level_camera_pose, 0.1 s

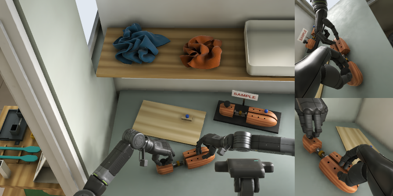R 110 1525 925, -39 91 -13, -63 -16 76, 12, tips 15 33 124, 24 61 125, 6 61 125, -10 40 66, -21 39 60. L -57 1505 884, 0 100 0, -98 1 -19, 16, tips 21 -32 123, 24 -61 124, 6 -65 124, -10 -41 57, -22 -41 51. Base. Camera 1580, -6 77 63, 100 8 0
R527881481461591487437484576012t500500500i500500500m500500500r500500500l500500500 L486876471500600500402501481016t500500500i500500500m500500500r500500500l500500500 B500500500

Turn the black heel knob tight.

R528884481462591487437485576023t494489501m500500499 L486877471500600500402500479001t493483493i499506498m500510496r500499500
